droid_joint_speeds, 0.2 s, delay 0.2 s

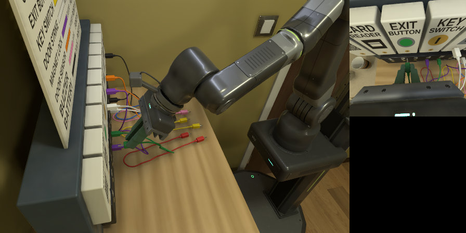R joints -18 31 76 -18 40 31, 703 93 198, 59 -2 -80, -4 -100 0, 13. Torso joints 475. Camera 746 486 643, -26 -69 -68, -96 29 7

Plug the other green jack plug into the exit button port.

[-0.01, 0.01, -0.01, -0.04, 0.01, 0.06, 1.00, 0.000]
